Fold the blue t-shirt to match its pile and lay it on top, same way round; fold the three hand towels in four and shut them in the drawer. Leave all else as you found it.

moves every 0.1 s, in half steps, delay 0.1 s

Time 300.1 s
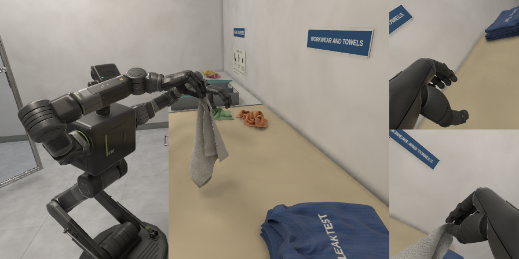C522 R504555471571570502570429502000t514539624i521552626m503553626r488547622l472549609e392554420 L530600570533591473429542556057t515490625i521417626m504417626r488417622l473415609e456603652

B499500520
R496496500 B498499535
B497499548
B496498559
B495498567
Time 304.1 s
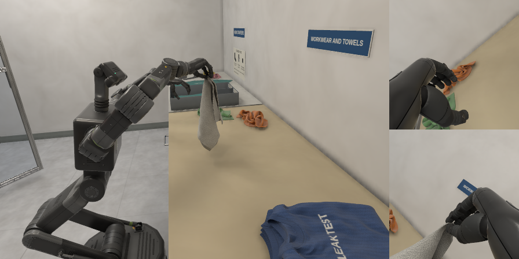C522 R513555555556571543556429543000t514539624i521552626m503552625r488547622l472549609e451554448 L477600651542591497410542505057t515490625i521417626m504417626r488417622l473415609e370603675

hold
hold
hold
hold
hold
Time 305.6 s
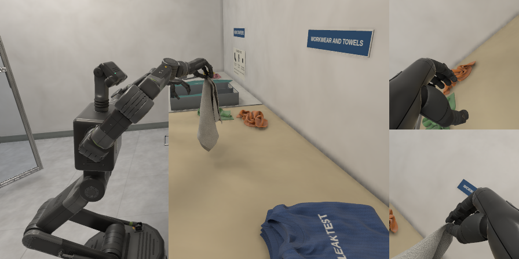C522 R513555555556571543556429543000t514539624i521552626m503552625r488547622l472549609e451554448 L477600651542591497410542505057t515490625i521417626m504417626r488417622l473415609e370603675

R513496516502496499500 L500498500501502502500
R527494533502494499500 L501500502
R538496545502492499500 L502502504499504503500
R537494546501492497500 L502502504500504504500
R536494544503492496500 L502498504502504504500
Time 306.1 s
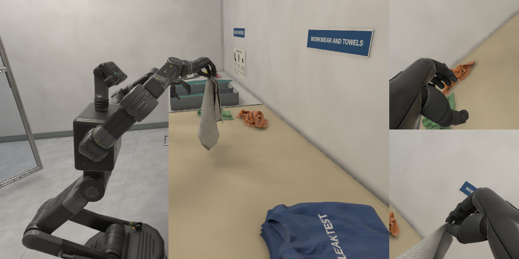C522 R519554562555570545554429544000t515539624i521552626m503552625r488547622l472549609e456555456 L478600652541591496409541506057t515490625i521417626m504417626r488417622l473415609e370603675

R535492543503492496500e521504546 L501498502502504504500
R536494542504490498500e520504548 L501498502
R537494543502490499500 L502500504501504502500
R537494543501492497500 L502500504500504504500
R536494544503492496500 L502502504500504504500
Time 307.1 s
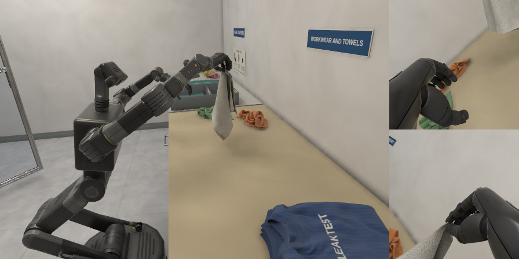C522 R538552586549567555545426550000t515540624i521552626m503552625r488547622l472549609e466562484 L479602654535594495407535513057t515490625i521417626m504417626r488417622l473415609e374602675

R492516486500496500500 L502504492500500504500
R477516467500498500500 L504506486502500504500
R473518467498496501500 L504506486502500504500
R475522471 L505508488501500506500
R477526474496496502500 L506508490501500506500
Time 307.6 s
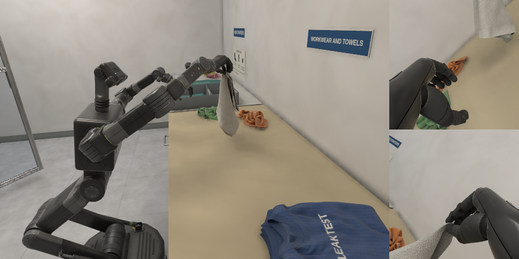C522 R536557583547568556544427552000t515540624i521552626m503552625r488547622l472549609e466562475 L481604653531595496406531513057t515490625i521417626m504417626r488417622l473415609e377602675

R477522471 L506506490500500504500
R476522470497496504500 L505506488500500504500
R474520469 L504506486502500504500
R475522471497496504500 L505506488502500504500
R476530470496498502500 L502504487500500504500
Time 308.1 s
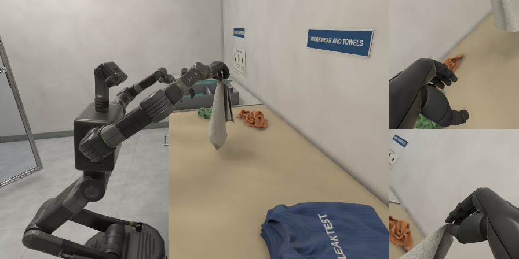C522 R531563577545570556544429555000t515540624i521552626m503552625r488547622l472549609e465562467 L482606651527596496405527513057t515490625i521417626m504417626r488417622l473415609e379601675

R476540468495498503500e493506463 L499500487500500504500
R475546466495500503500e492508461 L499500485502500504500
R473544467496500505500e493510463 L499498482502500504500
R473546467496500505500 L499500482500500504500
R476544468496500505500 L500498484500500504500
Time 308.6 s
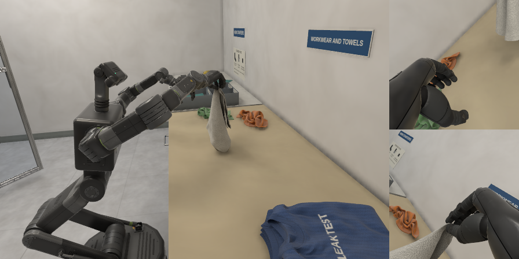C522 R524574568542573553545432558000t515539624i521552626m503552625r488547622l472549609e463565455 L483607647523597497404523513057t515490625i521417626m504417626r488417622l473415609e382600675

R476546468494500506500 L499500485502500504500
R476544468494498506500 L499500485502500504500
R475544466495498503500 L499500485500500504500
R475546466495500503500 L499500485500500504500
R473546467496500505500e490516469 L500498484500500504500
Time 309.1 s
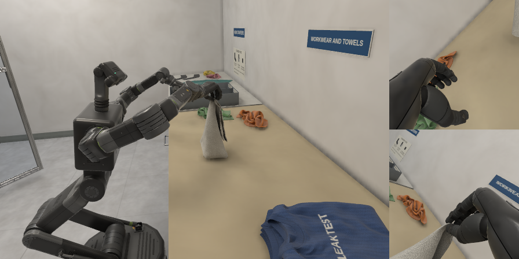C522 R519586560539577550547436561000t515539624i521552626m503552625r488547622l472549609e461571446 L483608644519598497403519514057t515490625i521417626m504417626r488417622l473415609e385600675

R474544469496500505500 L499498482
R476544468493500504500 L499500482502500504500
R475544466493500504500 L499500485502500504500
R475546466496500505500 L499500485500500504500
R475546466496500505500 L499500485500500504500
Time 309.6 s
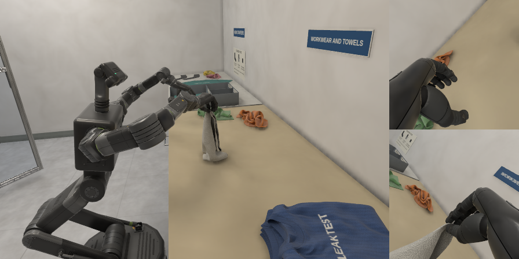C522 R513598552537581546550441563000t515539624i521552626m503552625r488547622l472549609e459576438 L483609640516599498402516514057t515490625i521417626m504417626r488417622l473415609e388600675

R476544468495498503500 L500500484
R476546468493498504500 L500500484502500504500
R476546468494500506500e485516472 L499500485500500504500
R476546468496500505500e484514475 L499500485500500504500
R476546468496500505500e485518476 L499500485500500504500
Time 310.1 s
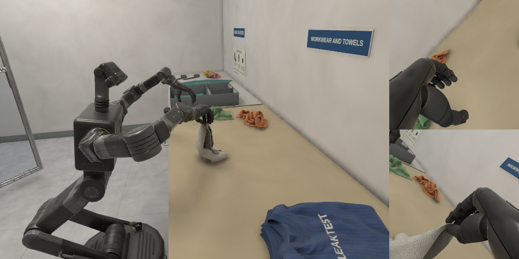C522 R507610544534584543552446566000t515539624i521552626m503552625r488547622l472549609e455581431 L483609637512599498402512514057t515490625i521417626m504417626r488417622l473415609e392599675

R474546469496500505500 L499500482502500504500
R475546466493500504500 L500500484502500504500
R476544468493500504500 L499500485502500504500
R476544468496500505500 L499500485500500504500
R476546468496500505500 L499500485500500504500
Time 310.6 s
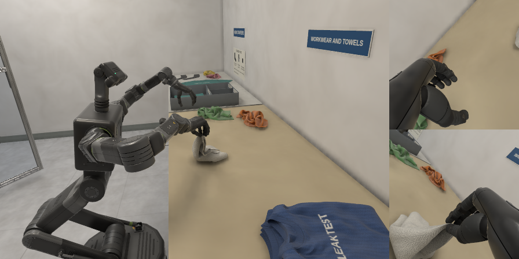C522 R501623536531587539554450568000t515539624i522552626m503552625r488547622l472549609e451588424 L483610633509600499401509514057t515490625i521417626m504417626r488417622l473415609e395598674

R475546466496498505500 L499500485500500504500
R476544468493498504500 L499500485
R476546468493500504500 L500500484502500504500
R475546471495500503500 L500500484500500504500
R476546468496500505500e475516479 L499500485500500504500
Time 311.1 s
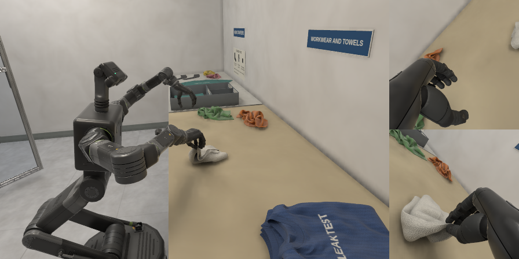C522 R495635528528590535555456571000t515539624i522552626m503552625r488547622l472549609e445594418 L483611630505600500401505514057t515490625i521417626m504417626r488417622l473415609e399597674

R476546468496500505500e475514479 L499500485500500504500
R476544468496500505500 L499500485
R476548468494500506500 L499504487502500504500
R476542470495500503500 L501496486502500504500e511486496
R476542472495500503500 L499498485500500504500e510490497
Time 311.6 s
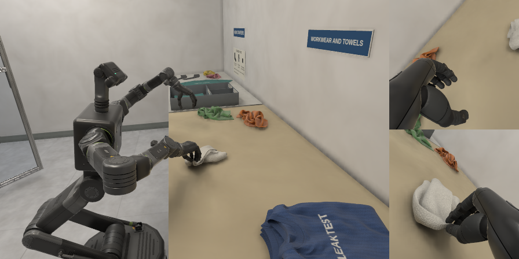C522 R489647520524592531557461572000t515539624i522552626m503552625r488547622l472549609e439598413 L483612626502600500401502514057t515490625i521417626m504417626r488417622l473415609e402596673

R482528480 L497498490
hold
hold
hold
hold
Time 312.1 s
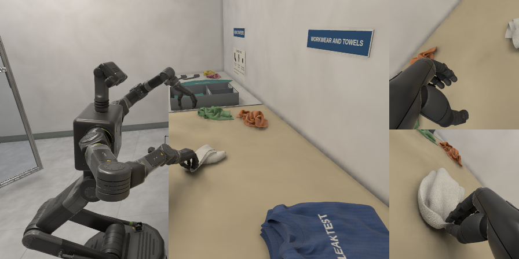C522 R486652517523593530557462573000t515539624i522552626m503552625r488547622l472549609e436600412 L483612625500600500401500514057t515490625i521417626m504417626r488417622l473415609e403596672

hold
R499498503
L498498501
hold
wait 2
R499482498502500499500 L511504483500512500500t500495500i500504500m500505500r500505500l500506500
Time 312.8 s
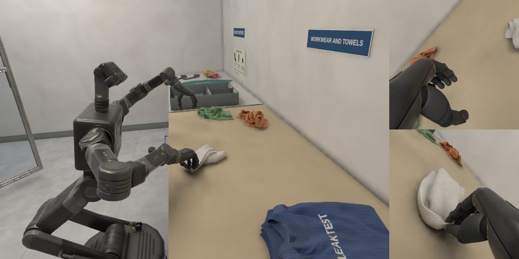C522 R486652517523593529557462573000t515539624i522552626m503552625r488547622l472549609e437600412 L483612625500600500401500514057t515490625i521417626m504417626r488417622l473415609e402596672

R500468500 L526512465499524498500
R500462500503500496500 L535516456499530498500i500504500m500505500r500505500l500505500
R501462502503500496500 L536514457498530496500t500501500i500501500m500501500r500503500
R500460500504500498500 L536514457498530496500t500492499i500505499m500503499
R500460500504500498500 L535514456498530496500t500498500i500502500m500501500
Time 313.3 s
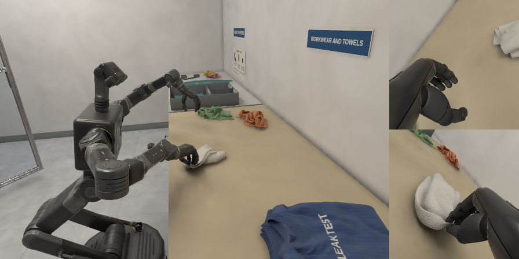C522 R487644517525592531557460572000t515539624i522552626m503552625r488547622l472549609e435597411 L491615616501600499406501534048t515486625i521422626m504422626r488423622l473421609e411597670

R500462500504500498500 L535516456498528496500t500494499i500504499m500503499
R500462500503500496500 L533514457498528496500t500501500i501499500m500500501
R500462500503500496500 L534514458499528498500m499500500
R500460500504500498500e493482499 L534514458499530498500m500499500e544500476
R501462502504500498500 L536516457498530496500
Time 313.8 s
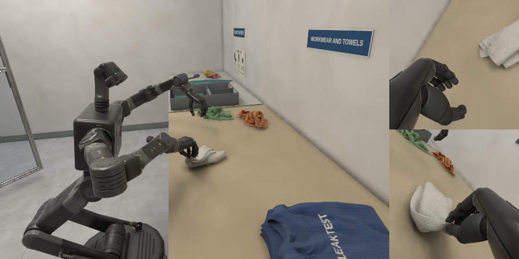C522 R487635517527590534556457571000t515539624i522552626m503552625r488547622l472549609e433594410 L500620605502600497418503557043t515482624i521424625m504424625r488423622l473421609e423598665

R501462502504500498500 L534514458498530496500
R498462501504498498500 L534516458496530497500
R500460500503500496500 L534514458498528496500
R500460500503500496500 L534516458498528496500
R499462503504500498500 L534514458499530498500
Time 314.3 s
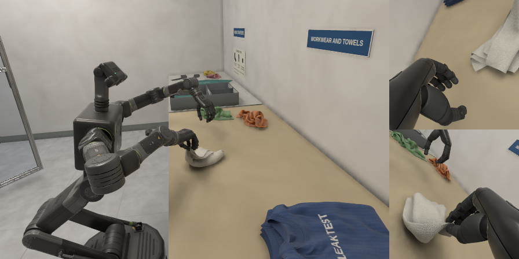C522 R488626518529589536555454570000t515540624i522552626m503552625r488547622l472549609e432592410 L510624595503600495436506576043t515482624i521424625m504424625r488423622l473421609e434601657

R501462502504500498500 L536516457499530498500
R501462502503500496500 L536514457498530496500
R500460500503500496500 L534516458498528496500
R498464501504500498500 L532514462499526498500
R498476501 L521506475499518498500
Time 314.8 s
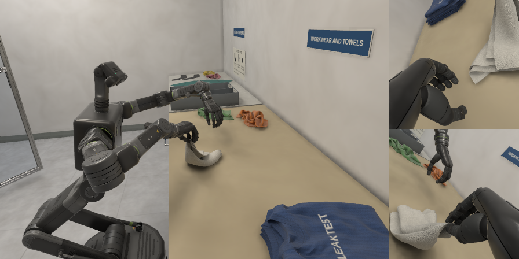C522 R489616518531587539554451568000t515540624i522552626m503552625r488547622l472549609e431590410 L519629584503600493458508590043t515482624i521424625m504424625r488423622l473421609e446604644

L506502490
L498498501
hold
hold
R498498501
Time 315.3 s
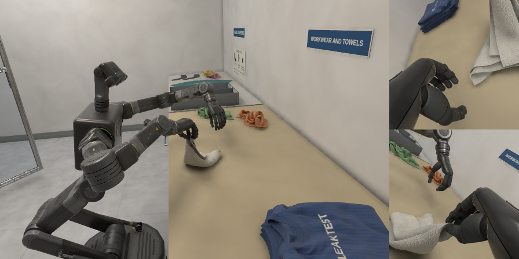C522 R489615518531587539554450568000t515540624i522552626m503552625r488547622l472549609e431589410 L521629582503600492463508593043t515482624i521424625m504424625r488423622l473421609e448604643

hold
R499498503 L499498503
hold
hold
hold
L498506492500486500500t500503500i500498500m500498500r500498500l500498500
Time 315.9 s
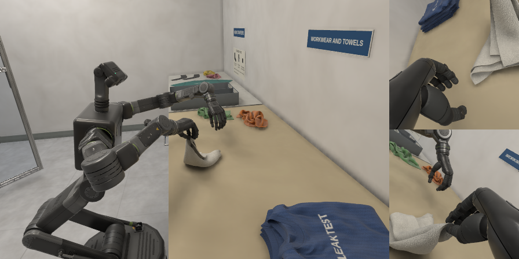C522 R489615518531587539554450568000t515540624i522552626m503552625r488547622l472549609e431589410 L522629582503600492463508592043t515482624i521424625m504424625r488423622l473421609e448604643

L497516486501472502500e488496516
Re497492499 L498522483501464502500t500502500
L500518484501462502500
L499518482501462502500
L499518482501462502500
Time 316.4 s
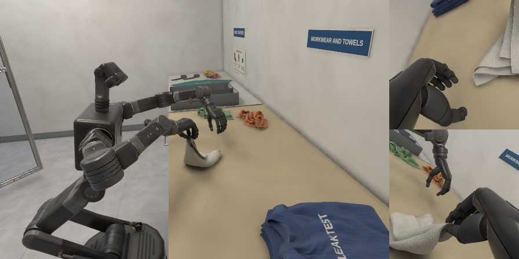C522 R489614518531587539554450568000t515540624i522552626m503552625r488547622l472549609e431588410 L522634578503600494438507578048t515484624i521422625m504422625r488421622l473419609e446603646

L499520482501464502500
L499518482501464502500
L499520482501464502500
L499518482501464502500
L499520482502462504500
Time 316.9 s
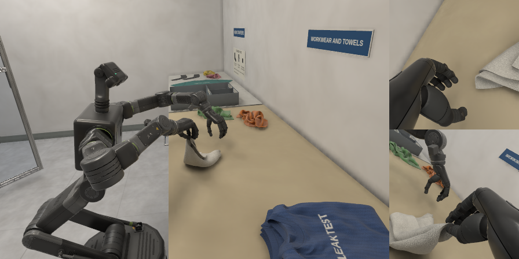C522 R489615518531587539554450568000t515540624i522552626m503552625r488547622l472549609e431588410 L522640573503600496416505554048t515484624i521422625m504422625r488421622l473419609e446602645

L499520482504462503500e515488478
L498520480503464501500e515488478
L499518482501464502500
L499520482501462502500
L500518484501462502500
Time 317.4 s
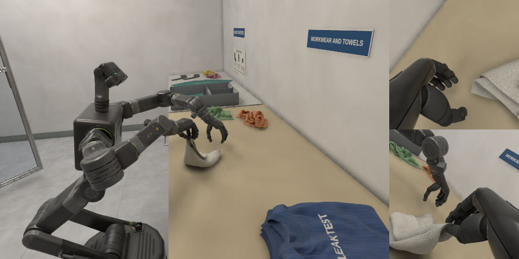C522 R489615518530587539554450568000t515540624i522552626m503552625r488547622l472549609e431588410 L523645569502600499403502524048t515484624i521422625m504422625r488421622l473419609e450601639

L499520482501464502500
L499520485501466502500
L499520489503476501500
L499518494
L498516496500498500500
